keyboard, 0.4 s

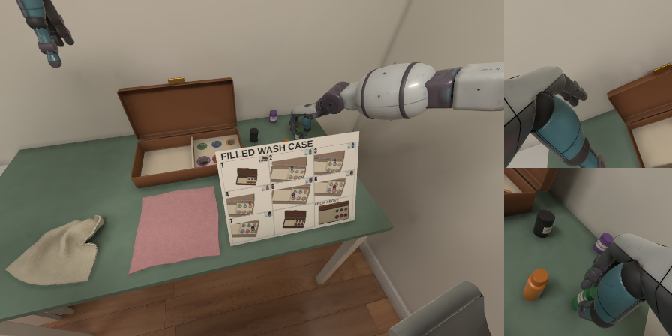R 205 590 739, -2 100 1, -54 -2 84, 19, tips 22 37 153, 29 76 155, 5 77 154. L -447 177 535, 0 100 0, 39 0 -92, 119, tips 22 14 152, 30 -130 154, 6 -130 154. Base. Head -23 48. Camera 652, 0 74 67, 100 0 0

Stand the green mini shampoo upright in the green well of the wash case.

R> a18 r66 s3 e1 x15 thumb 0 1 0 index 0 -2 -1 middle 1 -1 -1
